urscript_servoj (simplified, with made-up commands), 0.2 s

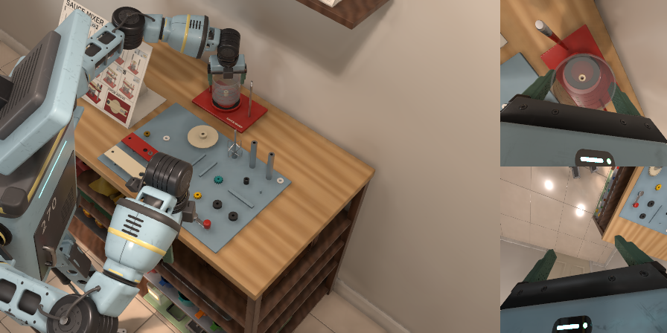R joints 111 25 -68 94 -76 115 -106, 418 -112 398, 0 0 -100, 0 100 0, 110. L joints 101 77 -106 69 80 -79 -81, 393 695 122, -6 25 -97, 97 25 0, 99. Torso joints 511. Base. Camera 626 -758 1450, -6 63 -77, 99 15 5
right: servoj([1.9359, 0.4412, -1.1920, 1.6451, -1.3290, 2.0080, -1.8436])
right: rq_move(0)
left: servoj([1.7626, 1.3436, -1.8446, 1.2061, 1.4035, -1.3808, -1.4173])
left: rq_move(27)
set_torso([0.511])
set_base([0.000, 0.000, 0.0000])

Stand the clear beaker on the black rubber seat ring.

right: servoj([1.9348, 0.4418, -1.1921, 1.6453, -1.3288, 2.0075, -1.8441])
left: servoj([1.7578, 1.3406, -1.8457, 1.2030, 1.4024, -1.3776, -1.4170])
left: rq_move(46)
set_base([0.000, 0.000, 0.0001])
